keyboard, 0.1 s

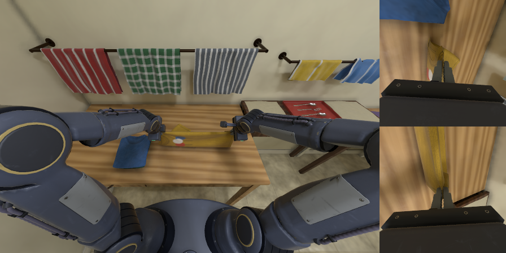R 229 529 420, 0 89 47, 1 -47 89, 4. L -158 529 421, 1 89 46, 1 -46 89, 4. Base. Head 0 49. Camera 1502, 0 75 66, 100 0 0

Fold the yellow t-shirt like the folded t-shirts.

R> f7 s6 x1 L> f7 s6 x4
